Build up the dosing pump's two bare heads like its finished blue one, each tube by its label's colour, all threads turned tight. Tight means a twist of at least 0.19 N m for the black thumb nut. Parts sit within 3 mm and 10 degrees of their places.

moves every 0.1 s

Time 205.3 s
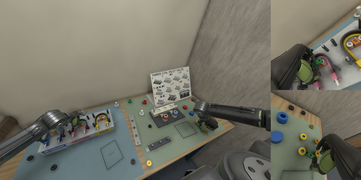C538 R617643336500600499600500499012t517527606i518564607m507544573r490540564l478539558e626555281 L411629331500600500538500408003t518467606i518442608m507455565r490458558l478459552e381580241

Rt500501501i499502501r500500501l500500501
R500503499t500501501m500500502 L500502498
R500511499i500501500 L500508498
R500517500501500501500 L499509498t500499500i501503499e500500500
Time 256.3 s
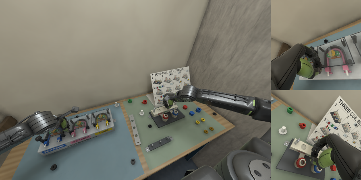C538 R552617357501600500469501595017t516530625i524562625m507562625r490542556l478542551e623555289 L405619318499600501568501427018t515471624i524438626m506438625r490457556l478458551e376567236

R434497485500468501500e483500532
R434499484500468501500e479499536
R434498485500468500500e473498539
R435499485500468500500
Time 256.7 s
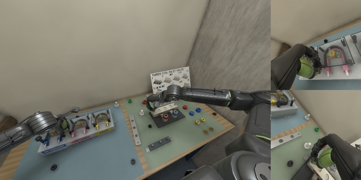C538 R524617351501600500429501570017t516530625i524562625m507562625r490542556l478542551e614556304 L405619318499600501568501427018t515471624i524438626m506438625r490457556l478458551e376567236

R434498485500468501500
R434498485499468501500
R435498485500468500500
R434498484500467500500e445498536
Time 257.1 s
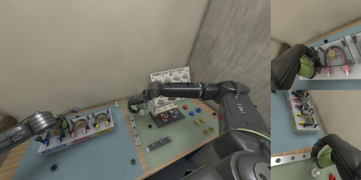C538 R496616344501600499404501528017t516530625i524562625m507562625r490542556l478542551e595556320 L405619318499600501568501427018t515471624i524438626m506438625r490457556l478458551e376567236

R435498484500468500500
R435498485500468501500
R435499485500468501500
R435499485501468501500
